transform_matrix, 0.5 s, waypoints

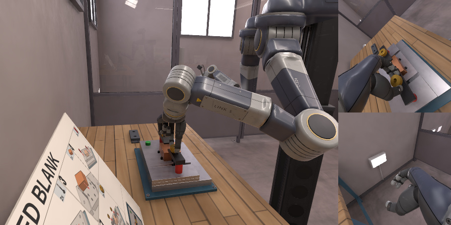R 422 -441 938, 36 50 -79, 82 -58 0, 42, tips 15 18 124, 24 75 125, 6 75 125, -10 40 66, -21 39 59. L 346 306 930, 0 1 -100, -31 95 1, 24, tips 16 -27 124, 24 -65 125, 6 -66 125, -10 -41 57, -22 -41 52. Base. Camera 252 925 1212, 18 -95 -27, -98 -19 3
right matrix: 0.452 0.818 0.356 0.422 0.644 -0.575 0.504 -0.441 0.617 0.002 -0.787 0.938; gripper: 0.042; thumb: 0.015 0.018 0.124; index: 0.024 0.075 0.125; middle: 0.006 0.075 0.125; ring: -0.010 0.040 0.066; little: -0.021 0.039 0.059
left matrix: -0.951 -0.310 -0.003 0.346 -0.310 0.951 0.009 0.306 0.000 0.010 -1.000 0.930; gripper: 0.024; thumb: 0.016 -0.027 0.124; index: 0.024 -0.065 0.125; middle: 0.006 -0.066 0.125; ring: -0.010 -0.041 0.057; little: -0.022 -0.041 0.052
base: 0.000 0.000 0.000

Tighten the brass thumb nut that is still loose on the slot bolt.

right matrix: 0.452 0.818 0.356 0.422 0.644 -0.576 0.504 -0.441 0.617 0.001 -0.787 0.938; index: 0.023 0.076 0.125; ring: -0.010 0.040 0.065; little: -0.022 0.039 0.059
left matrix: -0.997 0.082 0.000 0.346 0.082 0.997 0.002 0.306 0.000 0.002 -1.000 0.930; gripper: 0.009; thumb: 0.016 -0.042 0.120; index: 0.022 -0.058 0.123; middle: 0.006 -0.057 0.122; ring: -0.010 -0.042 0.057; little: -0.022 -0.042 0.051
